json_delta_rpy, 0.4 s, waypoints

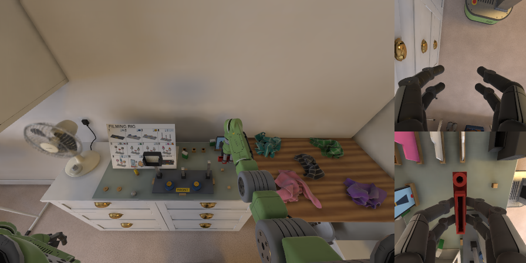R 645 -171 146, 0 1 -100, -100 1 0, 11, tips 18 -13 146, 18 14 146, -18 14 146, -18 -13 146. L 196 549 141, 0 0 -100, -99 -16 0, 59, tips 18 38 146, 18 -37 147, -18 -37 147, -18 37 147. Base. Camera 116 2 884, 72 0 -70, 0 -100 0

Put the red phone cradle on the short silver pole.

{"right": {"position": {"x": -6.2, "y": 129.6, "z": 76.3}, "grip": 0.00, "thumb": {"thumb_x": 0.0, "thumb_y": 21.0, "thumb_z": -10.7}, "index": {"index_x": 0.0, "index_y": -31.7, "index_z": -17.9}, "middle": {"middle_x": 0.0, "middle_y": -30.0, "middle_z": -16.6}, "ring": {"ring_x": 0.0, "ring_y": 29.9, "ring_z": -16.5}}, "left": {"position": {"x": -0.3, "y": 0.0, "z": 0.1}, "rotation": {"roll": 0.0, "pitch": -0.1, "yaw": 0.0}, "thumb": {"thumb_x": 0.0, "thumb_y": -0.1, "thumb_z": 0.0}, "index": {"index_x": 0.0, "index_y": -0.4, "index_z": 0.1}, "middle": {"middle_x": 0.0, "middle_y": -0.1, "middle_z": 0.0}, "ring": {"ring_x": 0.0, "ring_y": 0.2, "ring_z": -0.2}}}
